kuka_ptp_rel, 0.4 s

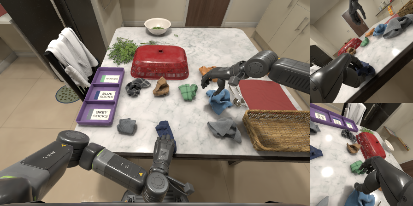R joints 89 62 -99 101 88 -42 -1, 502 -254 179, 0 1 -100, 77 64 1, 44, tips 15 18 124, 21 76 125, 4 77 125, -12 77 122, -27 79 109. L joints 43 13 -112 116 -27 -97 97, 281 -62 30, 40 -11 -91, -88 23 -42, 14, tips 17 -39 120, 21 -65 124, 4 -72 124, -13 -71 121, -28 -73 109. Torso joints 320. Base. Head 0 52. Camera 77 -2 643, 60 0 -80, 0 -100 0

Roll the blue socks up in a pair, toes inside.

R: PTP_REL {A1 0.08, A2 0.02, A3 0.03, A4 0.03, A5 0.04, A6 -0.08, A7 0.00}
L: PTP_REL {A1 1.53, A2 0.38, A3 6.32, A4 0.98, A5 15.20, A6 2.41, A7 -3.94}
L: GRIP(17.8)
L: SET_thumb({thumb_x -1.5, thumb_y 12.9, thumb_z 4.9})
L: SET_index({index_x 1.1, index_y -4.6, index_z 1.4})
L: SET_middle({middle_x 0.0, middle_y 1.4, middle_z 0.6})
L: SET_ring({ring_x 0.0, ring_y 1.6, ring_z 0.0})
L: SET_little({little_x -0.1, little_y 1.6, little_z 0.0})
